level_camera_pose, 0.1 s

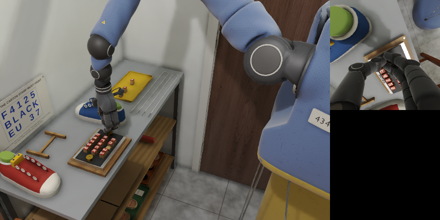R -217 777 907, 0 100 0, 59 0 -81, 0, tips 0 -8 176, 15 5 177, -15 5 178. Base. Camera 1670, 1 60 80, 100 -2 0
R446694477500600500559500419000t500500500i500500500m500500500 B500500500

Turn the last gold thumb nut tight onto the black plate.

R445694476500600500587500451000t500502499m500499499
